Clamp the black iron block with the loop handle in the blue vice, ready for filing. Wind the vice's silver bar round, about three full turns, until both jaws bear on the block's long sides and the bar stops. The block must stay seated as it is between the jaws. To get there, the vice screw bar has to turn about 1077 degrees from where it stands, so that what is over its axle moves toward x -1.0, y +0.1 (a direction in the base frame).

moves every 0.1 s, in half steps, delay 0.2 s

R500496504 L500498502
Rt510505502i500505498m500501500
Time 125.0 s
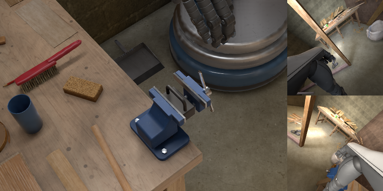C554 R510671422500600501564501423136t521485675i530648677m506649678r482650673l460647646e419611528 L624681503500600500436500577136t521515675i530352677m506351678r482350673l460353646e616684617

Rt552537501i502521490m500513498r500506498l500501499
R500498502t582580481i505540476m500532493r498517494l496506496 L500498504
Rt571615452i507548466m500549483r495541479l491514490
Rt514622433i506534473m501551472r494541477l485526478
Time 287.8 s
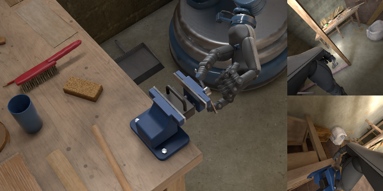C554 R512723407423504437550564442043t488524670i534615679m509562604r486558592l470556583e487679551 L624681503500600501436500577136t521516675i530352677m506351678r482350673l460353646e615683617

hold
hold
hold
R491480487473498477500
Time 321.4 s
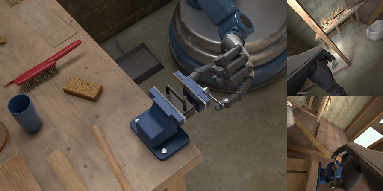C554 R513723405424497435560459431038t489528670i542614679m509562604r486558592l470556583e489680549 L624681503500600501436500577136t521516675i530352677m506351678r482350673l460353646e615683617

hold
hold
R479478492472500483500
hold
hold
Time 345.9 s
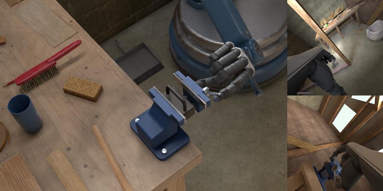C554 R513723405422493438537415463038t489527670i544612679m509562604r486558592l470556583e506681532 L624681503500600501436500577136t521516675i530352677m506351678r482350673l460353646e615683617

R484484502472500481500
hold
R484484502472498483500
hold
hold
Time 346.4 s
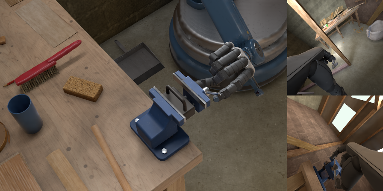C554 R513723405422493438536414464038t489527670i544612679m509562604r486558592l470556583e507681531 L624681503500600501436500577136t521516675i530352677m506351678r482350673l460353646e615683617

hold
hold
R484484500472500483500
hold
R486484501472498483500
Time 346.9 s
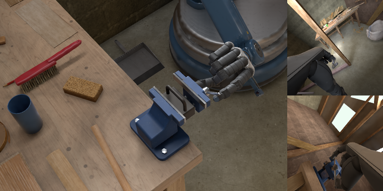C554 R513723405422493438536414464038t489527670i544612679m509562604r486558592l470556583e507681531 L624681503500600501436500577136t521516675i530352677m506351678r482350673l460353646e615683617

hold
hold
hold
R484484502472498483500
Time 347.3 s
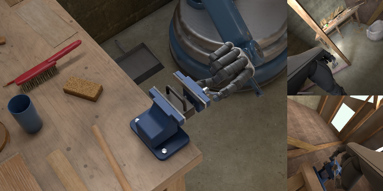C554 R513723405422493438536413465038t489527670i544612679m509562604r486558592l470556583e507681531 L624681503500600501436500577136t521516675i530352677m506351678r482350673l460353646e615683617

hold
hold
R486484500472500483500
hold
hold
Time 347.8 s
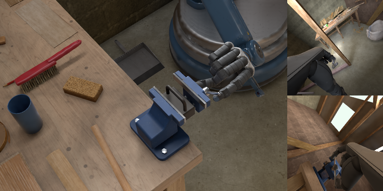C554 R513723405422493438535413465038t489527670i544612679m509562604r486558592l470556583e507681531 L624681503500600501436500577136t521516675i530352677m506351678r482350673l460353646e615683617

hold
hold
R486484501472498483500
hold
hold
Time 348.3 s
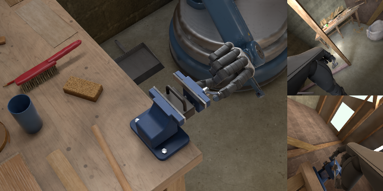C554 R513723405421493439535413466039t489527670i544612679m509562604r486558592l470556583e508681530 L624681503500600501436500577136t521516675i530352677m506351678r482350673l460353646e615683617

R486484501474498483500
hold
R486484501472498483500
hold
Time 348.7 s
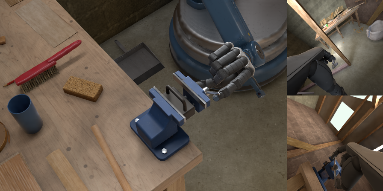C554 R513723405422493438534412467039t489527670i544612679m509562604r486558592l470556583e508681530 L624681503500600501436500577136t521516675i530352677m506351678r482350673l460353646e615683617

R486484500472500483500
hold
hold
R486486501472498483500
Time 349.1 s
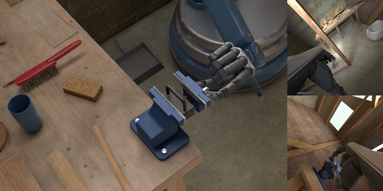C554 R513723404421493439534412468039t488527670i544611679m509562604r486558592l470556583e509681529 L624681503500600501436500577136t521516675i530352677m506351678r482350673l460353646e615683617

hold
hold
hold
R486484501472498481500
hold
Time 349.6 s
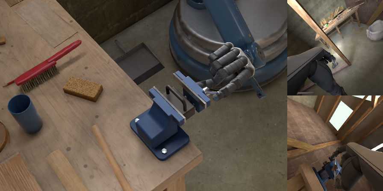C554 R513723405421492439533411468039t488527670i544612679m509562604r486558592l470556583e509681529 L624681503500600501436500577136t521516675i530352677m506351678r482350673l460353646e615683617

hold
R486486501472500483500
hold
hold
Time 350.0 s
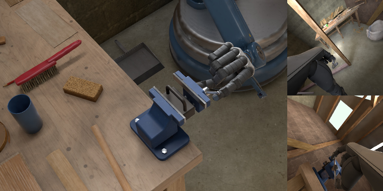C554 R513723404422493438533411469039t488527670i544612679m509562604r486558592l470556583e509681529 L624681503500600501436500577136t521516675i530352677m506351678r482350673l460353646e615683617

R486484501472498483500
hold
hold
R486486501472500481500
hold
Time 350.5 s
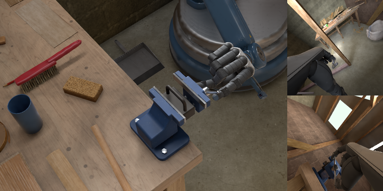C554 R513723404421492439532410470039t488527670i544612679m509562604r486558592l470556583e510681528 L624681503500600501436500577136t521516675i530352677m506351678r482350673l460353646e615683617

R486484501472498483500
R484484502472498483500
hold
hold
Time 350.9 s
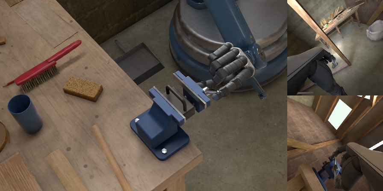C554 R513723404421492439532410471039t488527670i544612679m509562604r486558592l470556583e511681528 L624681503500600501436500577136t521516675i530352677m506351678r482350673l460353646e615683617

R486486501472498481500
hold
R486486501472500483500
R484486502472500483500
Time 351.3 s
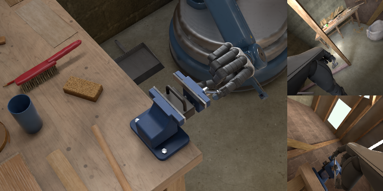C554 R513723404421493439530409471038t488527670i544612679m509562604r486558592l470556583e511681528 L624681503500600501436500577136t521516675i530352677m506351678r482350673l460353646e615683617

hold
R484484502472498481500
hold
hold
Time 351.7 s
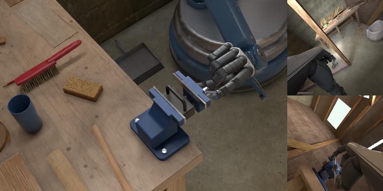C554 R513723404421493439530409472038t488527670i544612679m509562604r486558592l470556583e511681527 L624681503500600501436500577136t521516675i530352677m506351678r482350673l460353646e615683617

R486486501470500483500
hold
hold
hold
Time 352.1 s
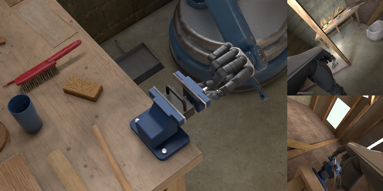C554 R513723404421492439530408473038t488527670i544612679m509562604r486558592l470556583e512681527 L624681503500600501436500577136t521516675i530352677m506351678r482350673l460353646e615683617

R484484502472500481500
hold
hold
R484486504472498483500
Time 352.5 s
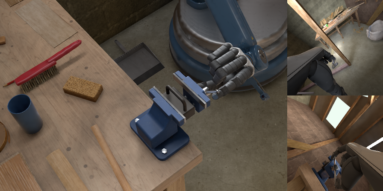C554 R513723404421493439529408474038t488527670i544612679m509562604r486558592l470556583e512681526 L624681503500600501436500577136t521516675i530352677m506351678r482350673l460353646e615683617

hold
R484486502472500481500
hold
R486486501470500483500
hold
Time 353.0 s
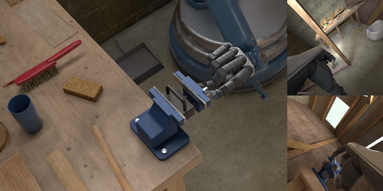C554 R513723404421493439528408474038t488527670i544612679m509562604r486558592l470556583e513681526 L624681503500600501436500577136t521516675i530352677m506351678r482350673l460353646e615683617

hold
hold
R484486504472500483500
hold
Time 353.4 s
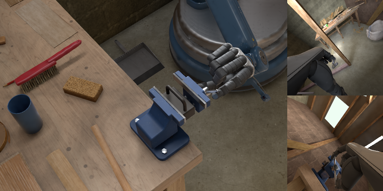C554 R513723404421492439528407476038t488527670i544612679m509562604r486558592l470556583e514680525 L624681503500600501436500577136t521516675i530352677m506351678r482350673l460353646e615683617

R484486502472500483500
hold
hold
R484486504472500483500
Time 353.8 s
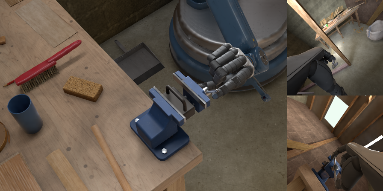C554 R513723404421492439527407476038t488527670i544612679m509562604r486558592l470556583e514680525 L624681503500600501436500577136t521516675i530352677m506351678r482350673l460353646e615683617

hold
hold
hold
R484484502472498483500
hold
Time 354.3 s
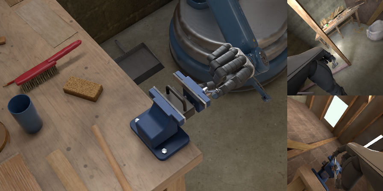C554 R513723404421492439527406477038t488527670i544612679m509562604r486558592l470556583e514680525 L624681503500600501436500577136t521516675i530352677m506351678r482350673l460353646e615683617

hold
hold
R486486501472500483500
hold
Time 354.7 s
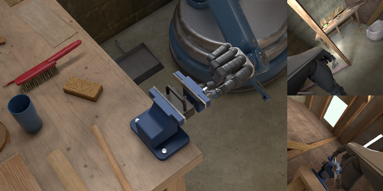C554 R513722404421492439526406478039t488527670i544612679m509562604r486558592l470556583e514680525 L624681503500600501436500577136t521516675i530352677m506351678r482350673l460353646e615683617

hold
hold
hold
hold
hold
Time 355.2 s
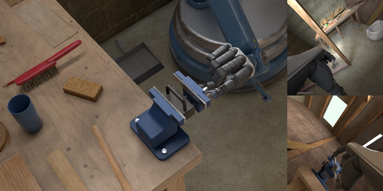C554 R513722404421492439526406478039t488527670i544612679m509562604r486558592l470556583e515680524 L624681503500600501436500577136t521516675i530352677m506351678r482350673l460353646e615683617

hold
R486484501472500483500
hold
hold
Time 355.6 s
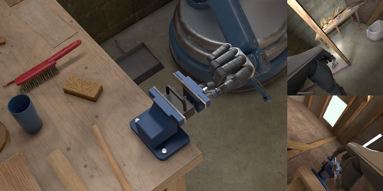C554 R513722404421492439525406479039t488527670i544612679m509562604r486558592l470556583e515680524 L624681503500600501436500577136t521516675i530352677m506351678r482350673l460353646e615683617

hold
R486484503474498483500
hold
R486486501472498483500
hold
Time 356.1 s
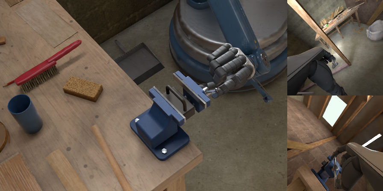C554 R513722404421492440525405479039t488526670i544611679m509562604r486558592l470556583e516680524 L624681503500600501436500577136t521516675i530352677m506351678r482350673l460353646e615683617

hold
hold
hold
R486484503472500483500
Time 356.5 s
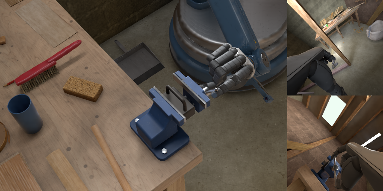C554 R513722404421492439524405480039t488527670i543611679m509562604r486558592l470556583e516680523 L624681503500600501436500577136t521516675i530352677m506351678r482350673l460353646e615683617

hold
hold
hold
R486486503472498483500
hold
